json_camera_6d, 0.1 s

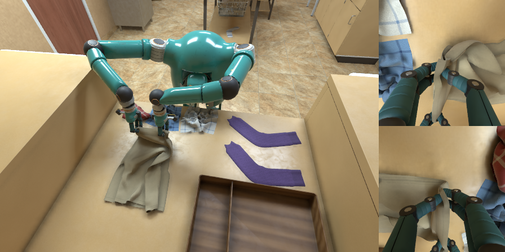R -276 20 1046, 6 69 72, 18 -72 67, 0, tips 0 -7 143, 12 7 145, -12 7 145. L -134 39 1020, 2 70 72, -18 71 -68, 0, tips 0 7 143, 12 -10 146, -12 -8 146. Base. Camera 878, -5 -64 -77
{"right": {"position": [-0.276, 0.020, 1.046], "rotation": [-0.982, -0.092, 0.166, 0.181, -0.717, 0.673], "gripper": 0.000, "thumb": [0.000, -0.007, 0.143], "index": [0.012, 0.007, 0.145], "middle": [-0.012, 0.007, 0.145]}, "left": {"position": [-0.134, 0.039, 1.020], "rotation": [0.983, 0.117, -0.140, -0.181, 0.709, -0.682], "gripper": 0.000, "thumb": [0.000, 0.007, 0.143], "index": [0.012, -0.010, 0.146], "middle": [-0.012, -0.008, 0.146]}, "base": [0.000, 0.000, 0.000]}

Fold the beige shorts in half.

{"right": {"position": [-0.273, 0.025, 1.068], "rotation": [-0.983, -0.099, 0.157, 0.178, -0.737, 0.652], "gripper": 0.000, "thumb": [0.000, 0.009, 0.134], "index": [0.012, -0.006, 0.139], "middle": [-0.012, -0.007, 0.138]}, "left": {"position": [-0.131, 0.044, 1.042], "rotation": [0.983, 0.114, -0.144, -0.181, 0.733, -0.656], "gripper": 0.000, "thumb": [0.000, -0.011, 0.133], "index": [0.012, 0.008, 0.138], "middle": [-0.012, 0.007, 0.138]}, "base": [0.000, 0.000, 0.000]}
